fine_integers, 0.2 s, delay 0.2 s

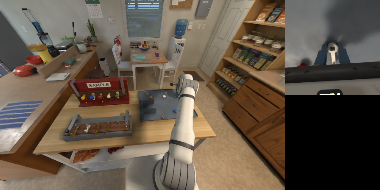R 711 -320 19, 0 0 -100, 97 -24 1, 24. Base. Camera 6 140 731, 73 -9 -68, -12 -99 0
71069,-32024,1870,24700,19330,36,2402,0,0,0

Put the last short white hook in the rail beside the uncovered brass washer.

70960,-31784,2805,24810,19242,-11,1788,9,1,0
